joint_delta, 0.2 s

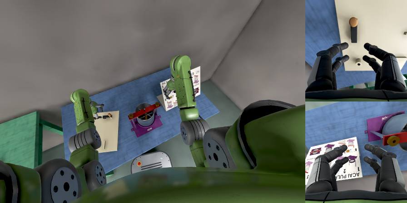R joints 4 -24 88 51 116 152 17, 472 -226 299, 0 0 -100, -9 100 0, 41, tips 18 -29 146, 18 28 146, -18 28 147, -18 -29 146. L joints 17 4 48 35 34 -107 10, 531 331 110, -1 -1 -100, -99 12 1, 37, tips 18 26 146, 18 -27 147, -18 -27 146, -18 26 146. Torso joints 810. Base. Camera 101 -13 900, 50 -11 -86, -21 -98 0

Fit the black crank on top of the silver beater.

R500498501500499501499499t500500500i500500500m500500500r500500500 L502513476495478533498499t500500500i500500500m500500500r500501501 B500500500
